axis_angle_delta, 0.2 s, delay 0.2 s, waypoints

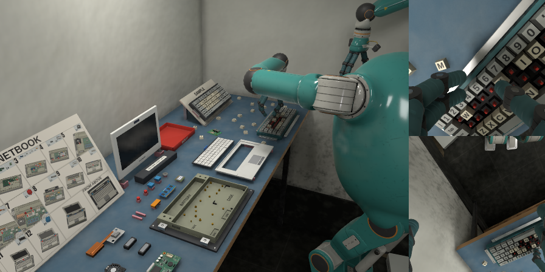R 291 -231 263, 0 0 -100, 0 100 0, 126, tips 0 -75 146, 12 74 147, -12 74 147. L 538 -9 62, 6 12 -99, -43 -89 -13, 31, tips 0 29 149, 12 -19 147, -12 -19 147. Base. Camera -483 1072 710, 72 -51 -46, -58 -81 -2

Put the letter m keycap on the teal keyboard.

right position: 0.0 0.0 -0.1
left position: 2.4 4.5 -0.2; rotation: -0.15 0.02 0.99 31.7; gripper: 2.3; thumb: 0.0 -0.8 -0.3; index: 0.0 0.0 0.0; middle: 0.0 0.0 0.0
base: 0.0 0.0 0.0
